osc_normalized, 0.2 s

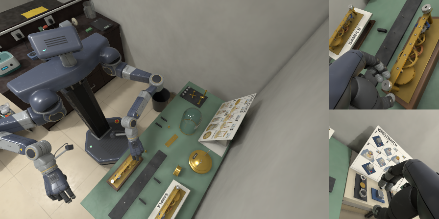R 435 -421 258, 35 -21 -91, 89 -22 39, 34, tips 14 22 124, 24 71 125, 6 71 125, -10 40 66, -21 39 59. L 498 -84 87, -1 0 -100, -83 56 0, 28, tips 15 -26 124, 24 -69 125, 6 -69 125, -10 -40 66, -21 -39 59. Base. Camera 774 -260 1108, -27 46 -85, 80 59 7

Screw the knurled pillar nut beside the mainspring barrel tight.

[0.000, 0.000, 0.000, 0.000, 0.000, 0.000, 0.29, 0.000, 0.000, 0.000, 0.000, 0.000, 0.000, 0.000, 0.000, 0.000, 0.000, 0.000, 0.000, 0.000, 0.000, 0.000, 0.001, -0.003, 0.004, 0.002, -0.001, 0.491, 0.57, 0.001, -0.009, 0.003, 0.002, 0.007, 0.000, 0.000, 0.008, 0.002, 0.000, 0.005, -0.006, 0.000, 0.000, 0.000, 0.000, 0.000, 0.000]
